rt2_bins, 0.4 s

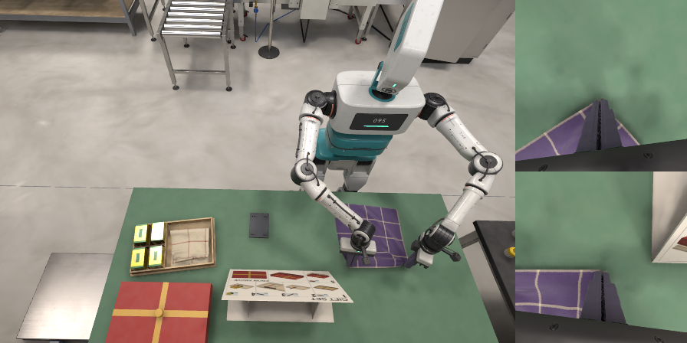R 597 -72 828, 19 6 -98, -14 -99 -9, 2. L 599 179 831, 14 -2 -99, 86 -48 13, 2. Base. Camera 894 -489 2017, -53 1 -84, -1 100 2

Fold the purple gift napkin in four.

0 136 128 125 128 125 129 250 135 128 125 128 125 128 244 128 128 128
